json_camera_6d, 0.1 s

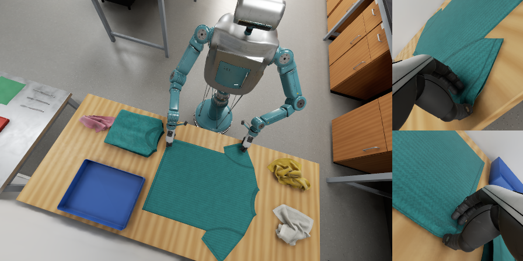R -175 79 1108, -8 37 93, -29 88 -37, 29, tips 15 25 124, 21 69 125, 4 69 125. L 338 113 1136, -8 36 93, 29 -88 37, 31, tips 15 -24 125, 21 -70 125, 4 -69 125. Base. Camera 1887, 7 -36 -93
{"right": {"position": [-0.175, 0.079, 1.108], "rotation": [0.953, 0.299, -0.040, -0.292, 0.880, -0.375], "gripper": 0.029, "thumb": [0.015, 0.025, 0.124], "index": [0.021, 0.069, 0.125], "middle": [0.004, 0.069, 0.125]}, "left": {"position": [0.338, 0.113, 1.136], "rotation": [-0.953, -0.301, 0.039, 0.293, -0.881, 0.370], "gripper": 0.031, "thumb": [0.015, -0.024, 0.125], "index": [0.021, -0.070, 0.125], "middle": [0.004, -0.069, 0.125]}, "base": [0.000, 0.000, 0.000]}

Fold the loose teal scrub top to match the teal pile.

{"right": {"position": [-0.175, 0.079, 1.111], "rotation": [0.953, 0.300, -0.040, -0.293, 0.883, -0.366], "gripper": 0.022, "thumb": [0.015, 0.029, 0.124], "index": [0.021, 0.065, 0.125], "middle": [0.004, 0.065, 0.125]}, "left": {"position": [0.339, 0.113, 1.140], "rotation": [-0.953, -0.300, 0.040, 0.293, -0.883, 0.366], "gripper": 0.023, "thumb": [0.015, -0.029, 0.125], "index": [0.021, -0.066, 0.125], "middle": [0.004, -0.065, 0.125]}, "base": [0.000, 0.000, 0.000]}
